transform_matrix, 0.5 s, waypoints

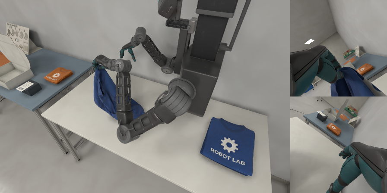R 539 -171 1124, 0 0 -100, 100 0 0, 96, tips 15 -12 123, 21 106 124, 4 106 125, -13 107 122. L 577 102 1197, 65 -6 -76, -76 6 -65, 0, tips 16 -40 123, 20 -55 125, 4 -53 124, -12 -49 122. Base. Camera -59 734 1745, 33 -65 -69, -90 -45 0
right matrix: 0.000 1.000 0.000 0.539 1.000 0.000 0.000 -0.171 0.000 0.000 -1.000 1.124; gripper: 0.096; thumb: 0.015 -0.012 0.123; index: 0.021 0.106 0.124; middle: 0.004 0.106 0.125; ring: -0.013 0.107 0.122
left matrix: -0.086 -0.759 0.645 0.577 -0.996 0.060 -0.061 0.102 0.007 -0.648 -0.762 1.197; gripper: 0.000; thumb: 0.016 -0.040 0.123; index: 0.020 -0.055 0.125; middle: 0.004 -0.053 0.124; ring: -0.012 -0.049 0.122
base: 0.000 0.000 0.000

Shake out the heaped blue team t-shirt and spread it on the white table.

left matrix: -0.066 -0.824 0.562 0.626 -0.998 0.050 -0.045 0.094 0.009 -0.564 -0.826 1.120; thumb: 0.020 -0.074 0.105; index: 0.020 -0.033 0.115; middle: 0.005 -0.045 0.120; ring: -0.013 -0.050 0.121
